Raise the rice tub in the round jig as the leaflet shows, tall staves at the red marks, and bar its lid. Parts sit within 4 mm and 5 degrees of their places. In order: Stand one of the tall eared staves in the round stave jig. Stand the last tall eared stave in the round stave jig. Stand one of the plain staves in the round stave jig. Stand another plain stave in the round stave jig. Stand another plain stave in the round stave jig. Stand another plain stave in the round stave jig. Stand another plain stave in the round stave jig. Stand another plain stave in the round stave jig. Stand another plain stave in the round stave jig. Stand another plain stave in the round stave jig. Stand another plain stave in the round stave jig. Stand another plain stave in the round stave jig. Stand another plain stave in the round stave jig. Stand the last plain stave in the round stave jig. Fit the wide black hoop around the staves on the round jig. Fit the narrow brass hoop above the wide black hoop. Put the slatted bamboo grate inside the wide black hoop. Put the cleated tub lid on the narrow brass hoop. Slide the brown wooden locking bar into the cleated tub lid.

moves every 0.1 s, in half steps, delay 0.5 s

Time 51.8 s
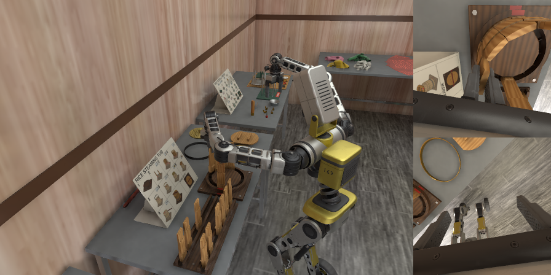C529 R595679698500600500577500564110e654646662 L496732625500600500584500446010e510688556

L499512498
L500512500502500499500
L501512502
L500510500
L500510500
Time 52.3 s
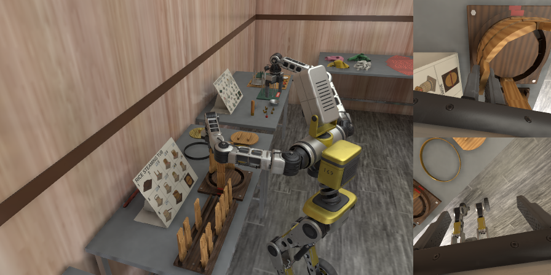C529 R595679698500600500577500564110e654646662 L497733625500600500584500446010e510689555

L500510500
L500512500
L500512500
L500512500
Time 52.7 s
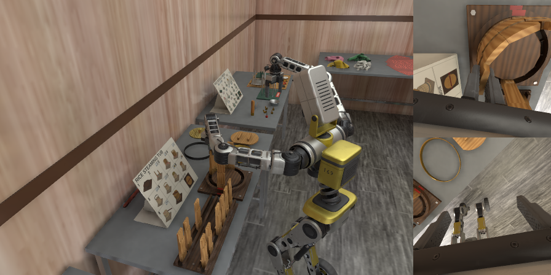C529 R595679698500600500577500564110e654646662 L497736625500600501584500446010e510690555

L500510500
L500506500
hold
hold
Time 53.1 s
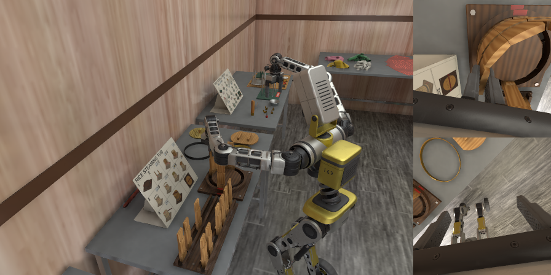C529 R595679698500600500577500564110e654646662 L497738625500600501584500446010e509691554

L500500500500500500524
hold
hold
hold
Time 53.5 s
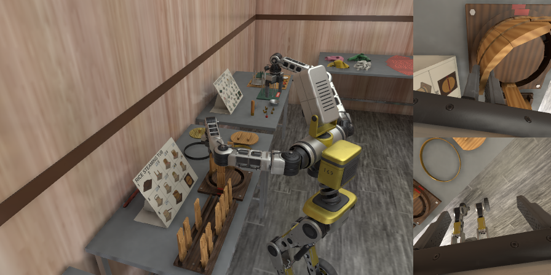C529 R595679698500600500577500564110e654646662 L497740625500600501584500446010e509692554

L500496500
L500472500
L499446498
L495436489
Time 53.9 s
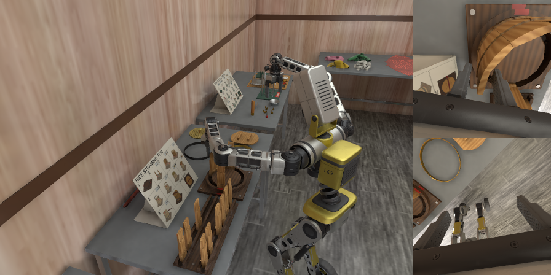C529 R595679698500600500577500564110e654646662 L497740625500600501584500446034e509692554

L487442477
L481462464498498501500
L479480456498496501500
L473488435500494500500
L466488410500494500500
